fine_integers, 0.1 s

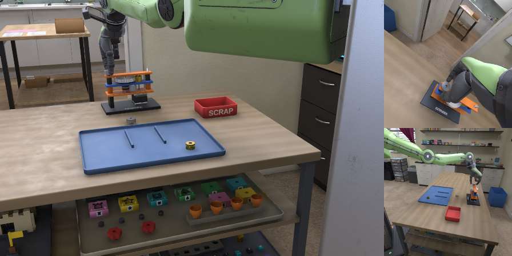R 712 -403 990, -8 7 -99, 82 -57 -11, 20, tips 15 22 124, 15 71 125, 7 43 74, -10 40 66. Base. Camera -135 445 1245, 51 -78 -36, -84 -54 -1
71202,-40280,99011,-26968,-14096,604,1976,1474,2241,12433,1542,7107,12509,666,4327,7370,-986,4034,6591,0,0,0

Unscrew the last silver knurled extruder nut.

71194,-40284,98747,-26880,-14054,626,1454,1474,2691,12433,1442,6757,12509,664,4341,7365,-984,4036,6530,3,0,0
